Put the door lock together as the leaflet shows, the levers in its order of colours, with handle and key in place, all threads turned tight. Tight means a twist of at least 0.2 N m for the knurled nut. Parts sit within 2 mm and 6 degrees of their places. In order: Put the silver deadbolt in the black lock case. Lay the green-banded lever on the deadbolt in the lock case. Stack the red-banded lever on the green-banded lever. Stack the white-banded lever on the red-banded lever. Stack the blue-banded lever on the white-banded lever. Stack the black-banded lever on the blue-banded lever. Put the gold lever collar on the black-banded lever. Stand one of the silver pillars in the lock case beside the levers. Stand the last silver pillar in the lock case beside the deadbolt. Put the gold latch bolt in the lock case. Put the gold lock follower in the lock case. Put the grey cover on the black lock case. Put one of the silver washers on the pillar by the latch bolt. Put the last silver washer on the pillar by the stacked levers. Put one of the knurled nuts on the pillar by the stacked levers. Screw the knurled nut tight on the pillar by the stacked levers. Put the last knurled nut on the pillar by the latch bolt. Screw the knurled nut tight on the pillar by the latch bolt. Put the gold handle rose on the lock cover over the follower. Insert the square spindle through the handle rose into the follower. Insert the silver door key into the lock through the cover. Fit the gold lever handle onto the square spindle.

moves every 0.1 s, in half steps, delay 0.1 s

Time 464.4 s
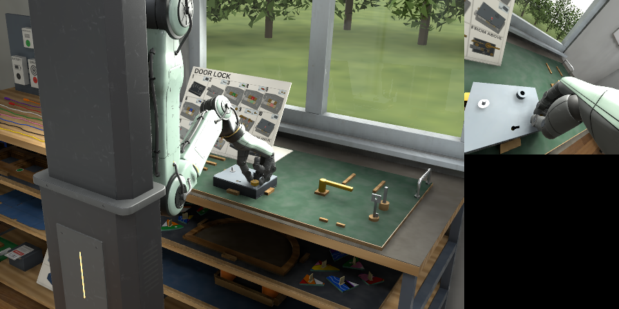C522 R519668624501600501596499527003t530545646i530563648m509572650r487552567e461637533

R503500492498496501500t500500499i500501500m500501500
R501502493498494501500t499500500i500501500
R502502495498490501500t498500499m500501499
R502502495498482501500t498497500i499502499m500503499
R502502495500466500500t494491501i500509499m500508499r500499503
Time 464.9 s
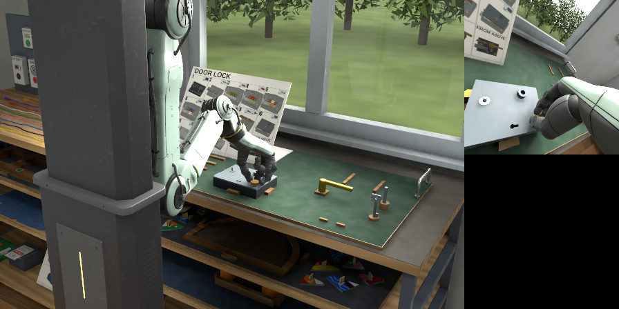C522 R519668623500600501594499533008t532543646i531566649m508574650r487552567e461637533

R500502496500448500500t489486502i500515500m500507500r500499506
R500500496500440500500t486484503i500514501r500499506
R501500497500438500500t486487501i500507501m500501500r500499507
R500500500500440500500t495497501i500501501r500499506
R499500503500442500500t501504500r500498505
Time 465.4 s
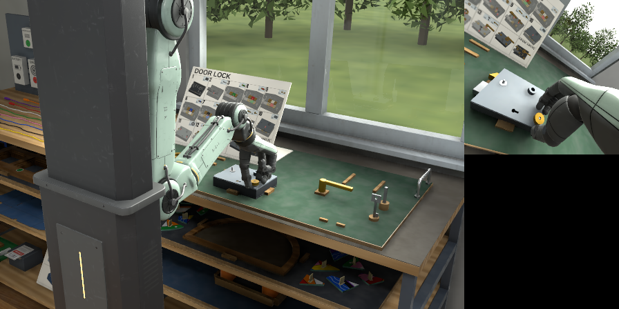C522 R519668622500600500567500575037t517525648i530582649m508581650r487550575e457637529

R501500502500442500500t503507500r500499503
R500500500501440502500
R500500500501440502500t501502500
R502500499500436500500
R502500499500430500500
